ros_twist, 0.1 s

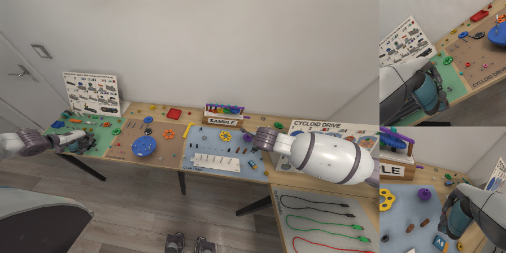R 547 -310 71, -1 0 -100, 72 -70 0, 0, tips 24 44 133, 27 72 135, 9 55 79. L 417 658 64, 0 1 -100, -100 -1 0, 13, tips 24 -35 133, 26 -82 135, 8 -54 93. Base. Head 9 50. Camera 124 11 710, 64 10 -76, 15 -99 0

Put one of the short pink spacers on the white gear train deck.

right_twist: {linear: {x: -0.010, y: 0.023, z: 0.040}, angular: {x: 0.00, y: 0.00, z: 0.04}}
right_gripper: {position: 0.000}
right_thumb: {thumb_x: 0.000, thumb_y: 0.000, thumb_z: 0.000}
right_index: {index_x: 0.002, index_y: -0.011, index_z: -0.013}
right_middle: {middle_x: 0.000, middle_y: 0.000, middle_z: 0.000}
left_twist: {linear: {x: 0.000, y: 0.000, z: 0.000}, angular: {x: 0.00, y: 0.00, z: 0.00}}
left_gripper: {position: 0.013}
left_thumb: {thumb_x: 0.000, thumb_y: 0.000, thumb_z: 0.000}
left_index: {index_x: 0.000, index_y: 0.000, index_z: 0.000}
left_middle: {middle_x: 0.000, middle_y: 0.000, middle_z: 0.000}
cmd_vel: {linear: {x: 0.000, y: 0.000}, angular: {z: 0.00}}
head: {pan: 0.00, tilt: 0.00}
